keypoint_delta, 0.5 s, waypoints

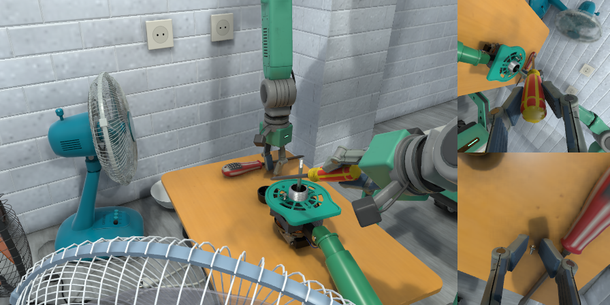R 121 532 921, 0 100 1, -67 0 74, 17. L 160 286 484, -39 52 76, -74 -67 8, 24. Base. Camera 788, 0 46 89, 100 0 0

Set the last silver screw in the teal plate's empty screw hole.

R500506500 L499500500517515499482484503 B500501500
